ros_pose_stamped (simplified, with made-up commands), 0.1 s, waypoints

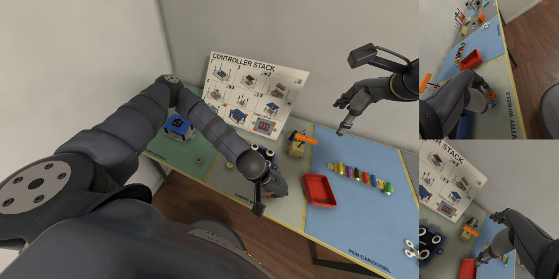R 524 -158 1093, 0 0 -100, 100 0 0, 96, tips 15 -12 123, 21 106 124, 4 106 125, -13 107 122, -28 104 102. L 332 -88 840, 0 0 -100, -35 94 0, 8, tips 15 -31 125, 15 -66 125, 6 -43 73, -10 -41 65, -21 -39 59. Head 27 53. Camera 116 33 1361, 53 27 -80, 45 -89 0
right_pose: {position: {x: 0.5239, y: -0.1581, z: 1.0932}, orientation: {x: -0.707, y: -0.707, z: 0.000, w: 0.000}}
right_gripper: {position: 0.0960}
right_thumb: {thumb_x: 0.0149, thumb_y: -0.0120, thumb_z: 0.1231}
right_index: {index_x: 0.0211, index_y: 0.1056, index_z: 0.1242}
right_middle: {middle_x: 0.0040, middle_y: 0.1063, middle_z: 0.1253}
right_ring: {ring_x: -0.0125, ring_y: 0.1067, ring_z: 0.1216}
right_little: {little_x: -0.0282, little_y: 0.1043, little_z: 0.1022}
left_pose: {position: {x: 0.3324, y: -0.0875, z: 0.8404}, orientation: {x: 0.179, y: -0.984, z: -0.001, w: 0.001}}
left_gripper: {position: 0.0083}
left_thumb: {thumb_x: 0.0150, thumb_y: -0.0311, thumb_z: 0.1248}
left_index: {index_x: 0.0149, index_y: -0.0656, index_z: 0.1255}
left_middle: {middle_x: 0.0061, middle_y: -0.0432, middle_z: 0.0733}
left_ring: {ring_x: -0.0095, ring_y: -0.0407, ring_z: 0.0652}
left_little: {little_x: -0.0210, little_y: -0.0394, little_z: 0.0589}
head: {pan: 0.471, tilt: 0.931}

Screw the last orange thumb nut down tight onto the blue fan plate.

right_pose: {position: {x: 0.5241, y: -0.1578, z: 1.0931}, orientation: {x: -0.707, y: -0.707, z: 0.000, w: 0.000}}
left_pose: {position: {x: 0.3336, y: -0.0853, z: 0.8565}, orientation: {x: 0.179, y: -0.984, z: -0.001, w: 0.001}}
left_gripper: {position: 0.0000}
left_thumb: {thumb_x: 0.0150, thumb_y: -0.0401, thumb_z: 0.1218}
left_index: {index_x: 0.0159, index_y: -0.0566, index_z: 0.1235}
left_middle: {middle_x: 0.0061, middle_y: -0.0433, middle_z: 0.0691}
left_ring: {ring_x: -0.0105, ring_y: -0.0407, ring_z: 0.0609}
left_little: {little_x: -0.0210, little_y: -0.0394, little_z: 0.0559}
head: {pan: 0.459, tilt: 0.932}
